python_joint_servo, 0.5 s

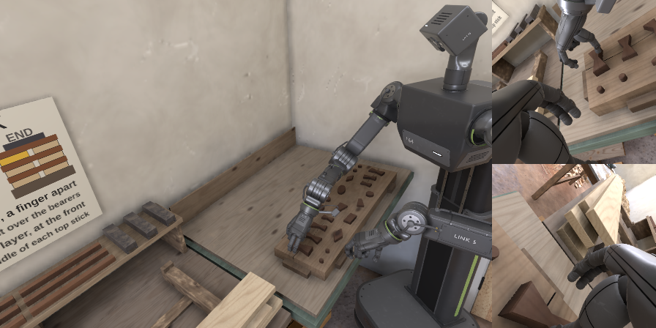R joints 37 8 -47 82 14 -65 8, 589 4 97, 17 -15 -97, 81 59 5, 51, tips 12 8 104, 20 71 105, 5 71 105, -8 34 53, -18 33 47. L joints 35 60 -53 123 48 -55 23, 459 175 155, 4 -3 -100, -82 57 -5, 50, tips 13 -8 104, 20 -70 105, 6 -71 106, -8 -34 55, -18 -33 50. Torso joints 802. Base. Camera 883 708 837, -18 -86 -47, -96 27 -11
right.servo_j([0.653, 0.145, -0.827, 1.428, 0.243, -1.128, 0.141])
right.gripper.move(0.051)
right.move_thumb(0.012, 0.008, 0.104)
right.move_index(0.020, 0.071, 0.105)
right.move_middle(0.005, 0.071, 0.105)
right.move_ring(-0.008, 0.034, 0.053)
right.move_little(-0.018, 0.033, 0.047)
left.servo_j([0.610, 1.051, -0.920, 2.145, 0.844, -0.952, 0.398])
left.gripper.move(0.050)
left.move_thumb(0.013, -0.008, 0.104)
left.move_index(0.020, -0.070, 0.105)
left.move_middle(0.006, -0.071, 0.106)
left.move_ring(-0.008, -0.034, 0.055)
left.move_little(-0.018, -0.033, 0.050)
torso.move(0.802)
base.move(0.000, 0.000, 0.000)

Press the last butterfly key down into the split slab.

right.servo_j([0.683, 0.131, -0.734, 1.306, 0.496, -1.036, 0.053])
right.move_thumb(0.013, 0.008, 0.104)
right.move_ring(-0.008, 0.034, 0.055)
right.move_little(-0.018, 0.033, 0.049)
left.move_thumb(0.012, -0.009, 0.105)
left.move_middle(0.006, -0.070, 0.105)
